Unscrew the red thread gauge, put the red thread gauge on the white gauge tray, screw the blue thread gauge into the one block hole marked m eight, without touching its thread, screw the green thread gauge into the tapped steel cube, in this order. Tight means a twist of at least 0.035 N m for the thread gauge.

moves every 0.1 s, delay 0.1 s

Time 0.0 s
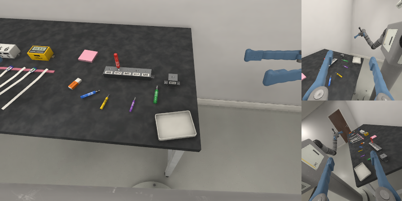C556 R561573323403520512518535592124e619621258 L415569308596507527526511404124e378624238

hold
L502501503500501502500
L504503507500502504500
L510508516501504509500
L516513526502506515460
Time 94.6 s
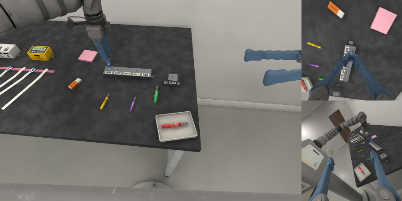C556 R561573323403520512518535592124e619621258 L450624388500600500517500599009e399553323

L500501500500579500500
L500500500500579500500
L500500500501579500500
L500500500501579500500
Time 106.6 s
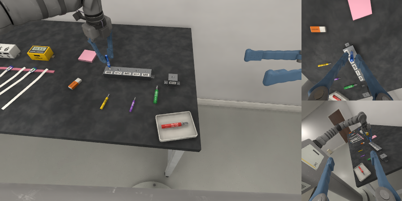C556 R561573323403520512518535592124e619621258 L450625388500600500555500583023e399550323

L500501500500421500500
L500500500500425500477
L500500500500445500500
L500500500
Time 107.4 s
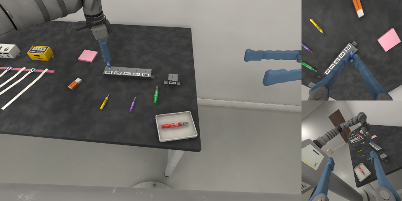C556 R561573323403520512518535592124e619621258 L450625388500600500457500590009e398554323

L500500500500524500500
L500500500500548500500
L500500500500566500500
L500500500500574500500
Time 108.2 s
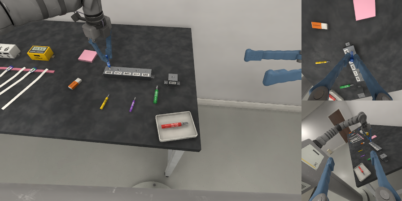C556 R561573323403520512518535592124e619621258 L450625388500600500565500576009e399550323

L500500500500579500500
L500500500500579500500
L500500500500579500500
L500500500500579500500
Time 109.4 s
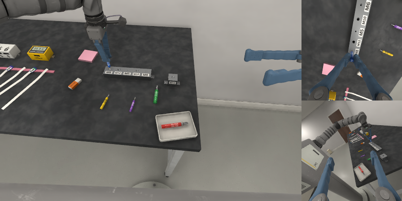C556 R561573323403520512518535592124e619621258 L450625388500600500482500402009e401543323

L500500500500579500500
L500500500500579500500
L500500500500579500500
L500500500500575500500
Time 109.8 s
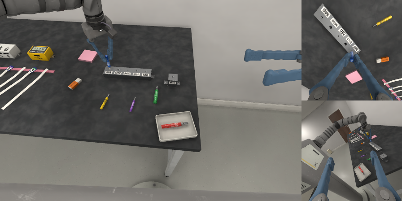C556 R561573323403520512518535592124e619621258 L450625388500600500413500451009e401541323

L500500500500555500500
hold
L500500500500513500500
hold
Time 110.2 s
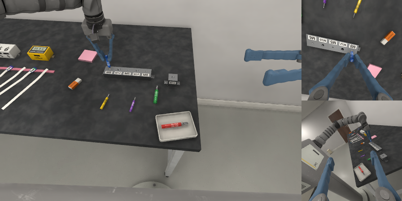C556 R561573323403520512518535592124e619621258 L450625388500600500400500506009e402540323

hold
hold
L500500500500500500514
hold
hold
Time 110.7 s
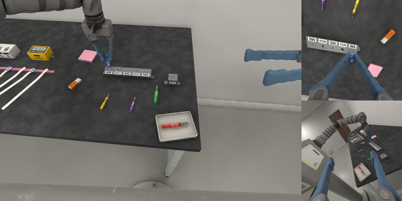C556 R561573323403520512518535592124e619621258 L450625388500600500400500508009e402540323

hold
hold
hold
L500500500500496500500
L500500500500476500500
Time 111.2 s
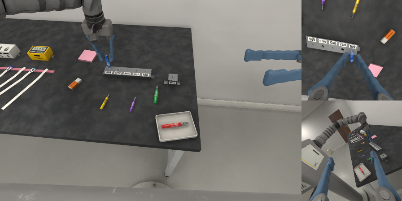C556 R561573323403520512518535592124e619621258 L450625388500600500400500508023e402540323

L500500500500452500500
L499500500500434500500
L500500500500426500500
L500500500500423500500
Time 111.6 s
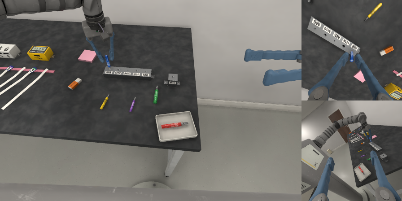C556 R561573323403520512518535592124e619621258 L450625388500600500409500459023e401540323

L500500500500422500500
L500500500500421500500
L500500500500421500500
L500500501500421500500
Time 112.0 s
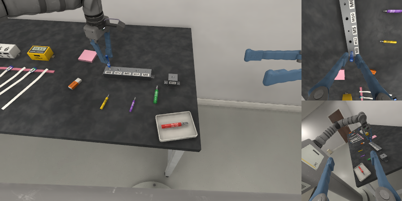C556 R561573323403520512518535592124e619621258 L450625388500600500472500404023e401542323

L500500500500421500500
L500500500500421500500
L500500500501421500500
L500501500500421500500
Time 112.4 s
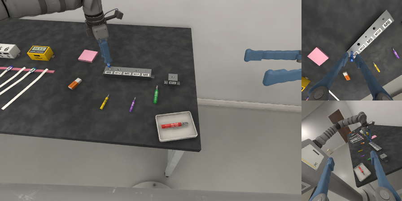C556 R561573323403520512518535592124e619621258 L450625388500600500555500417023e401544323

L500500500500421500500
L500500500500421500500
L500500500500421500500
L500500500500421500500
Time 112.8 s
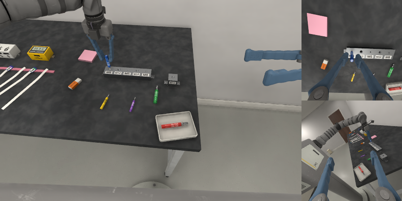C556 R561573323403520512518535592124e619621258 L450625388500600500599500489023e400546323

L500500500500421500500
L500500500500421500500
L500501500500421500500
L500500500500421500500
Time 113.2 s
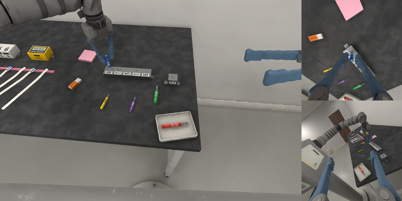C556 R561573323403520512518535592124e619621258 L450625388500600500572500569023e399549323

L500500500500421500500
L500500499500421500500
L500500500500425500477
L500500500499445500500
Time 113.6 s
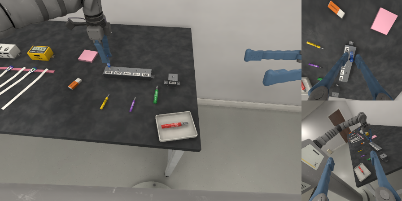C556 R561573323403520512518535592124e619621258 L450625388500600500494500600023e398552323

L500501500499468500500
hold
hold
hold
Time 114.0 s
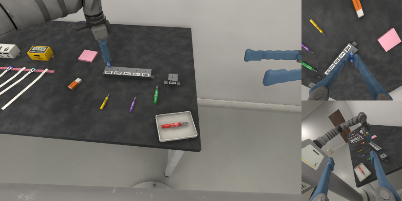C556 R561573323403520512518535592124e619621258 L450625388500600500457500590010e399554323

L500500500500504500500
L500500500500525500500
L500500500500548500500
L500500500500566500500
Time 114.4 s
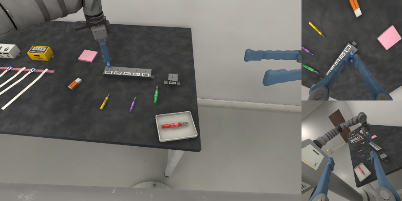C556 R561573323403520512518535592124e619621258 L450625388500600500469500595009e399554323

L500500500500574500500
L500500500500577500500
L500500500500578500500
L500500500500579500500
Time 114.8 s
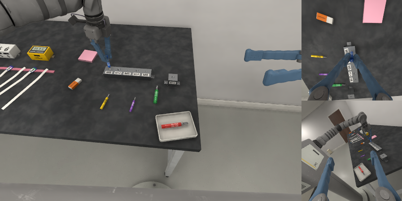C556 R561573323403520512518535592124e619621258 L450625388500600500547500588009e399551323

L500500500500579500500
L500500500500579500500
L500500500500579500500
L500500500500579500500
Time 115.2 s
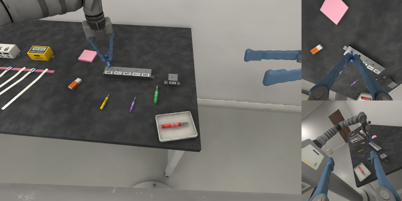C556 R561573323403520512518535592124e619621258 L450625388500600500598500521009e400548323

L500500500500579500500
L500500500500579500500
L500500500500579500500
L499500500500579500500
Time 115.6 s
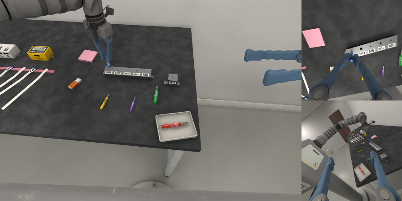C556 R561573323403520512518535592124e619621258 L450625388500600500579500439009e400545323

L499500500500579500500
L499500500500579500500
L499500500500579500500
L499500500500579500500
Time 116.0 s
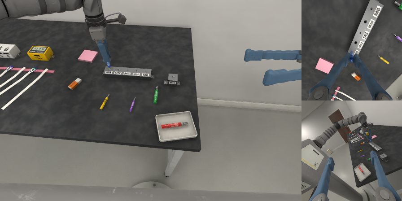C556 R561573323403520512518535592124e619621258 L450626388500600500503500400009e401543323

L499500500500579500500
L499500500500579500500
L499500500500579500500
L499500501500579500500
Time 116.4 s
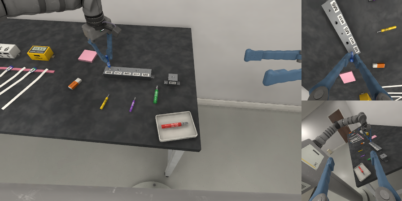C556 R561573323403520512518535592124e619621258 L450626388500600500426501433009e401541323

L499500501500575501500
L500500501500555501500
hold
L499500501500513500500
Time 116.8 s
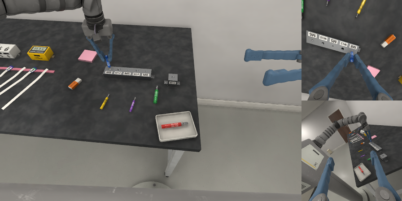C556 R561573323403520512518535592124e619621258 L450626388500600500400500501009e402540323

hold
hold
hold
L500500501500500500514
hold
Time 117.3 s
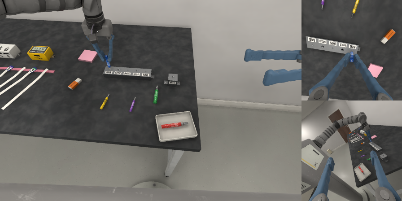C556 R561573323403520512518535592124e619621258 L450626388500600500400500508009e402540323

hold
hold
L500499499500495500500
L500499500500476500500
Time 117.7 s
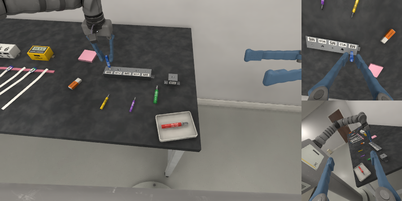C556 R561573323403520512518535592124e619621258 L450626388500600500400500509023e402540323

L500499500500454500500
L500500500500437500500
L500501500500429500500
L500500500500426500500
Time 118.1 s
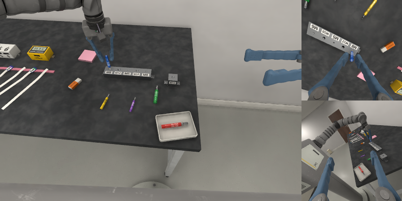C556 R561573323403520512518535592124e619621258 L450625388500600500405500470023e402541323

L500500500500425500500
L500500500500424500500
L500501499500424500500
L500500500500424500500
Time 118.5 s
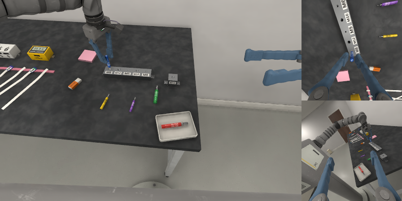C556 R561573323403520512518535592124e619621258 L450625388500600500457500410023e401542323

L500500500500428500477
L500500500500447500500
hold
hold
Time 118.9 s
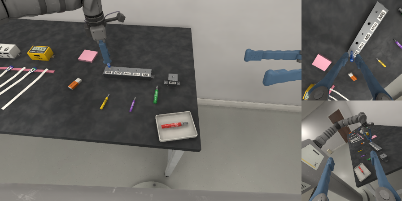C556 R561573323403520512518535592124e619621258 L450625388500600500533500406023e401544323

L500500500500496500500
hold
L500500500500504500500
L500500500500525500500
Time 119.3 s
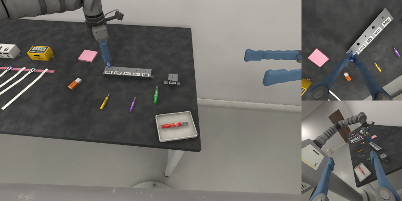C556 R561573323403520512518535592124e619621258 L450626388500600500543500410009e400544323

L500500500500548500500
L500500500500564500500
L500500500500568500500
L500500500500560500500
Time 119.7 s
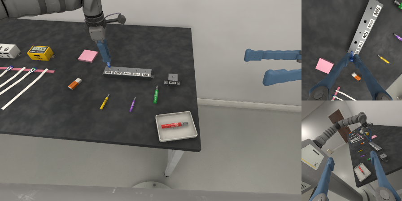C556 R561573323403520512518535592124e619621258 L450626388500600500504500400009e401543323

L500500500500550500500
L500500500500543500500
L500500500500540500500
L500500500500539500500
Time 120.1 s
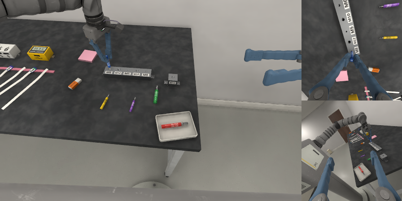C556 R561573323403520512518535592124e619621258 L450626388500600500447500415009e401542323

L500500500500537500500
L500500500500527500500
hold
hold
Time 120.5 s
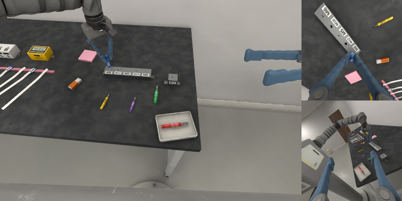C556 R561573323403520512518535592124e619621258 L450626388500600500418500442010e401541323

hold
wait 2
L500500500500501500519
hold
hold
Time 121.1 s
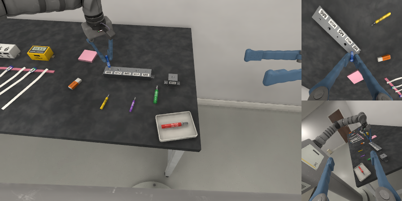C556 R561573323403520512518535592124e619621258 L450626388500600500415500447010e401541323

hold
hold
hold
L500497500
L500492500
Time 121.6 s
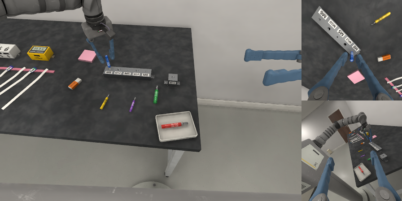C556 R561573323403520512518535592124e619621258 L450626388500600500415500448029e401541323

L500484500
L500476500
L500472500
L500475500
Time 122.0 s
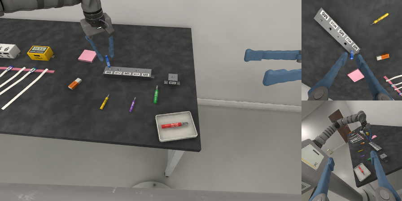C556 R561573323403520512518535592124e619621258 L450621388500600500415500448029e401539323

L500481500
hold
L500495500
hold
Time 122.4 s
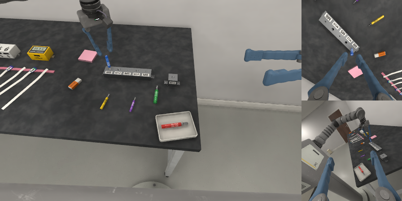C556 R561573323403520512518535592124e619621258 L450615388500600500415501448029e401535322

hold
hold
L504501497500501500500
L510502492501503501500
L520504484502507501500
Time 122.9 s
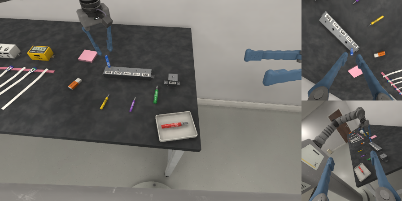C556 R561573323403520512518535592124e619621258 L450614388500600500415500448029e401535322

L529507477503511501500
L539510470503514501500
L546512464504517501500
L550514461504518500500
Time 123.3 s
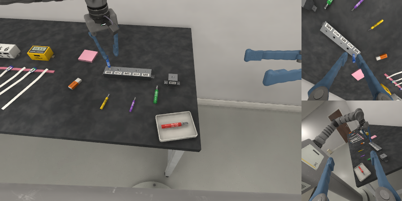C556 R561573323403520512518535592124e619621258 L458616382499600503410501456029e401534322

L551516459504519500500
L551518459504519500500
L552519460504519501500
L551520460504518501500
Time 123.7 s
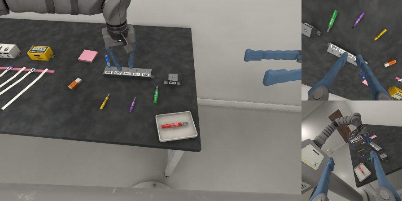C556 R561573323403520512518535592124e619621258 L475621369499600508403501476029e405535323

L551521460504518500500
L550523460504518500500
L548523462504518500500
L541523467504516500500
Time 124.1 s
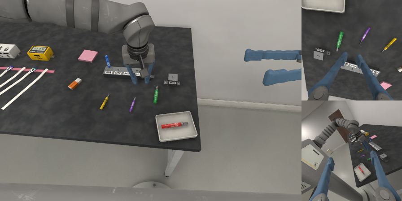C556 R561573323403520512518535592124e619621258 L491628357500599513400501496029e414536327

L534522473503513500500
L523518482
L514513489501505500500
L506508495
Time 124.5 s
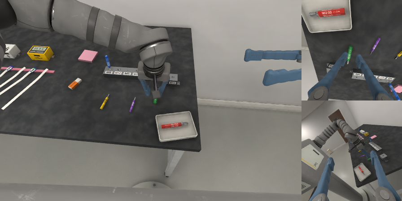C556 R561573323403520512518535592124e619621258 L503635347502599516401500511029e424539330

hold
hold
hold
hold
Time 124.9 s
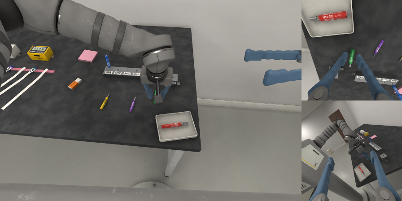C556 R561573323403520512518535592124e619621258 L504637346502599517401500513029e426541330

L500505500
L500510499
L500517499
L501520499
L501519499
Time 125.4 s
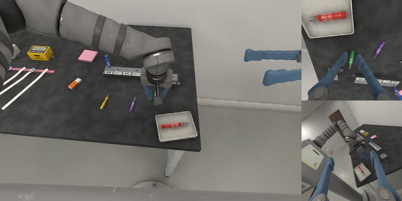C556 R561573323403520512518535592124e619621258 L504639346502599517401500513029e426542330

L500515499
L500510500
L500507500
hold
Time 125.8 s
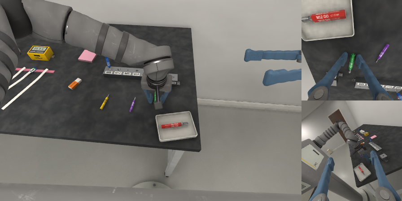C556 R561573323403520512518535592124e619621258 L504645346502599517401500513029e427546331

L500503500500500500490
L500503500500500500490
L500503500500500500490
hold
L500503500500500500477
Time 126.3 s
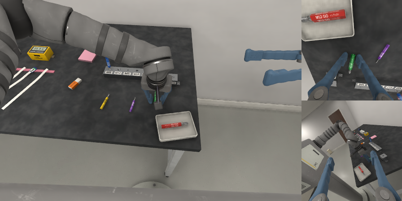C556 R561573323403520512518535592124e619621258 L504645346502599517401500513023e427546331

hold
hold
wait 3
L499499501
L499496501
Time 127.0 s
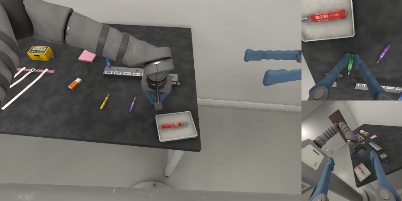C556 R561573323403520512518535592124e619621258 L504645346502599517401500513011e427546331

L499490501500499498500
L499483501499499496500
L498478502497498490500
L496476503495496484500e453508491
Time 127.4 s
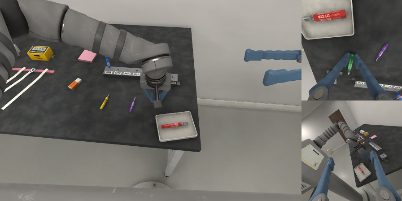C556 R561573323403520512518535592124e619621258 L504642346504599516401502512011e425545331

L495475505493494477500
L493476506492493471500
L493476508491492467500
L493476509490491465500
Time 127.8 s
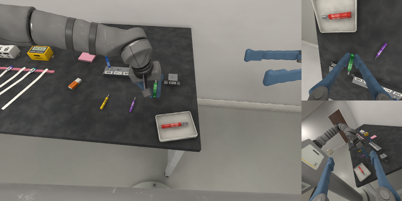C556 R561573323403519512518535592124e619621258 L503634347528596510404527505011e408549327

L493476510490490465500
L494476510489489465500
L495477511489488465500
L496477512488487466500
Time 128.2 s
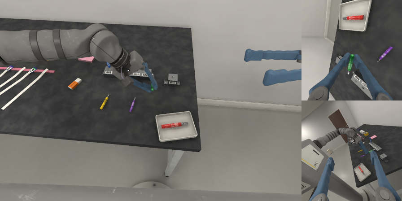C556 R561573323403519512519535592124e619621258 L501627350561579504421561490011e387561316

L497478512488486467500
L499478513487485467500
L501479513486483468500
L503480514485482469500
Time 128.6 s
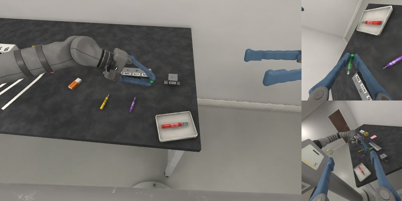C556 R561573323403519512518535592124e619621258 L500619353584554506450581470011e377574305

L505482514484481470500
L508483514483481471500
L510485514482480473500
L512486514481480474500
